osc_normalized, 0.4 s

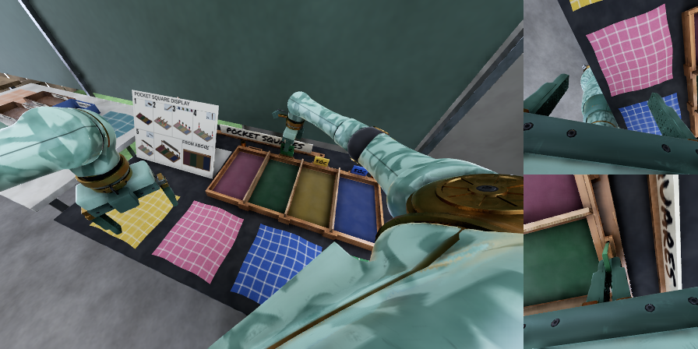R 562 -487 882, 11 7 -99, 56 -83 1, 5. L 440 52 1032, 0 0 -100, 0 -100 0, 110. Base. Head -35 48. Camera 125 -45 1388, 55 -38 -74, -58 -82 0

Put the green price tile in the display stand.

[-0.004, -0.002, -0.008, 0.000, 0.000, 0.000, 1.00, 0.000, 0.000, 0.000, 0.000, 0.000, 0.000, -1.00, 0.000, 0.000, 0.000, 0.000, 0.000]
